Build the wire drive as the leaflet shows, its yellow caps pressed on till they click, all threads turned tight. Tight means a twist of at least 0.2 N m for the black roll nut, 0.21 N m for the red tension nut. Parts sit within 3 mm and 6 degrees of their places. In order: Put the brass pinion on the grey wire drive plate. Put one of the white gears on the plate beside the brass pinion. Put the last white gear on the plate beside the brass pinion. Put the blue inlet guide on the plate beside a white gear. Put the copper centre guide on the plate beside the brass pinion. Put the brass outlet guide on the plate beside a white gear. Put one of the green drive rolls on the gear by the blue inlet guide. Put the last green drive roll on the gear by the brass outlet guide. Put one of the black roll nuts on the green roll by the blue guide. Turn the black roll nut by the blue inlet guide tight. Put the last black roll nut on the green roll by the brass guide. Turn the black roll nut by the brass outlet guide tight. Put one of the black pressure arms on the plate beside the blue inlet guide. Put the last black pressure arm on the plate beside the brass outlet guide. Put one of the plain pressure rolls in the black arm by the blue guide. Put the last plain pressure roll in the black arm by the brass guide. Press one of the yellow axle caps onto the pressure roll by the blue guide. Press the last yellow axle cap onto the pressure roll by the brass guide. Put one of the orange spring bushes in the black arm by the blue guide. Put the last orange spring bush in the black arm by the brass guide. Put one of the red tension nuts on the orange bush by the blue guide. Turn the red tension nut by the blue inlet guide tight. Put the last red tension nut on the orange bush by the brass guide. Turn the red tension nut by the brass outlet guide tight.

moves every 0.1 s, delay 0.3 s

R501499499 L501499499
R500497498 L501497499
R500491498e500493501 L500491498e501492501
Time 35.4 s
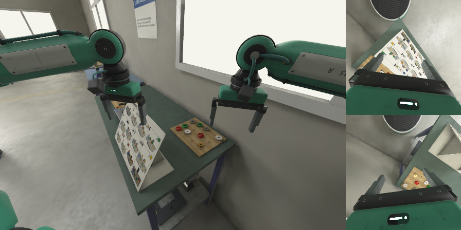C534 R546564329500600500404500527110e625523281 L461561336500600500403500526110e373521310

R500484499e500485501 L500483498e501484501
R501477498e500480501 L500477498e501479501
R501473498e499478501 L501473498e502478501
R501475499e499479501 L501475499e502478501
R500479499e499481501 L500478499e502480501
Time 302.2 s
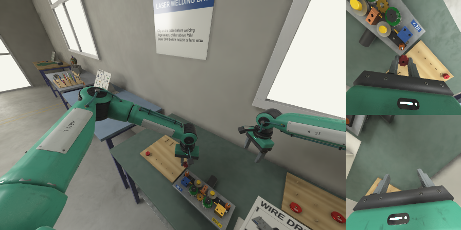C534 R598628353501600500490500599078e639546273 L516644349500600500401500513025e431551347

L499506498
hold
L499500499
hold
hold
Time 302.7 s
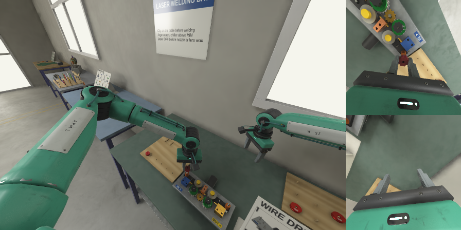C534 R598628353501600500490500599078e639546273 L518644344500600500400500505025e433551347

hold
hold
L499499499500499500500
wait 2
L499500499
L499502500
L499504500
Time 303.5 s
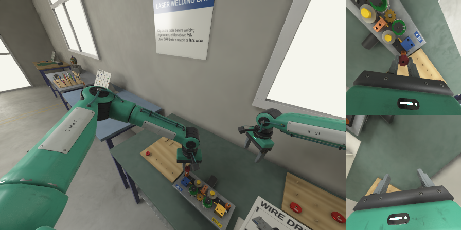C534 R598628353501600500490500599078e639546273 L518644344500600500400500504025e433551347

L499505499
L499505499
L499504499e504501500
L499504499
L499504499
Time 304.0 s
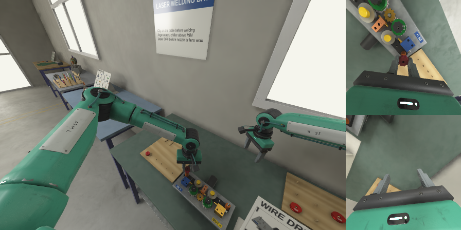C534 R598628353501600500490500599078e639546273 L517647344500600500400500504025e433552347

L499504500
L499503500
L499501499
hold
hold
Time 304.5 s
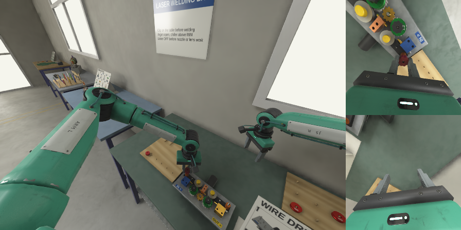C534 R598627353501600500490500599078e639546273 L517649344499600500400499504025e434552347

L499500499500523499500
L499500499500546499500e500502500
L499500499500553499500
L499500499500553499500
L499500499500553499500e500502500
L499500499499554499500
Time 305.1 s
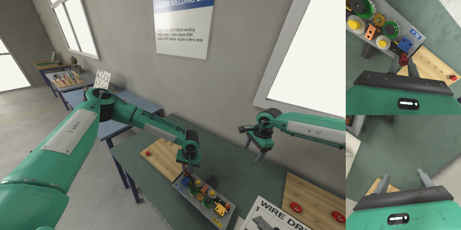C534 R598627353501600500490500599078e639546273 L517648344499600500407499538025e434552347

L499500499499554499500e499504501
L499500499499553499500
L499500499499553499500e501502500
L499500499499553499500
L499500499499553500500
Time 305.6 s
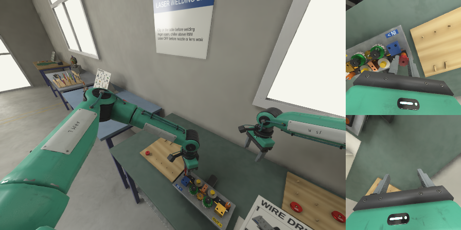C534 R598627353501600500490500599078e639546273 L517649344499600500484500599025e434553347

L499500499499553500500e501501500
L499500500499554500500
L499500500499554500500e501501500
L499500500499553500500
L499500500499553500500
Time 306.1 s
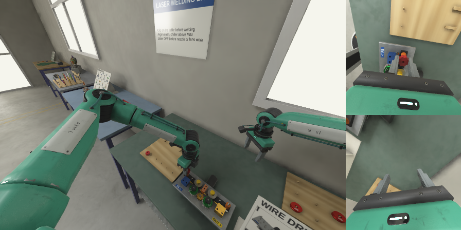C534 R598627353501600500490500599078e639545273 L518648344499600500576500566025e434552347

L499500500499553500500e499503501
L499500500499553500500
L499499500500554500500e502499500
L499499500500554500500
L499499500500553500500e500500500
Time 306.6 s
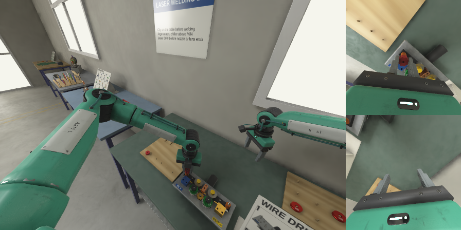C534 R598627353501600500490500599078e639545273 L517649344499600500595501469025e434554348

L499499500500549499500
L499499500500531500500
L499499500499511500510
L499499500499501500509
L499499499500499500500
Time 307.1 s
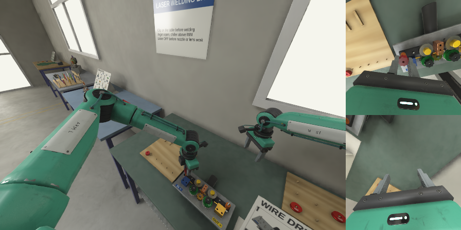C534 R598627353501600500490500599078e639546273 L517649344499600501526501403025e434553347

hold
L499499499500496500500
L499499499500478500500e503499500
L499499499500459500500
L499499499500451500500
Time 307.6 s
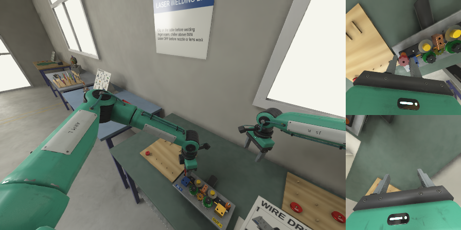C534 R598627353501600500490500599078e639546273 L517649344499600501516501401034e434554347

L499500499500449500500e502501500
L499500499500449500500
L500499499500449500500
L499499499500449501500e503500500
L499499499500449501500
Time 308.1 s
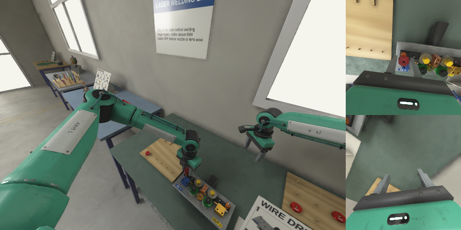C534 R598627353501600500490500599078e639545273 L517649344499600500577501437034e434553347

L499499499501449500500
L499499499500449500500e499503501
L499499499500449500500
L499500500500448501500e504499500
L499501499500448501500
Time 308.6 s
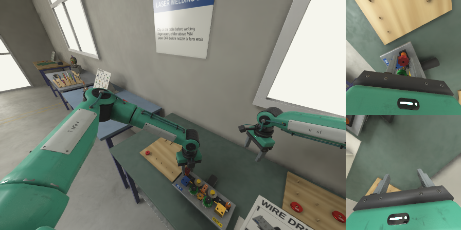C534 R598626353501600500490500599078e639545273 L517648344499600500596501529034e433553347

L500498499500449500500
L499498499500449500500e500500500
L499499499500449500500
L499499499500449500500
L499499499500449501500e502499500
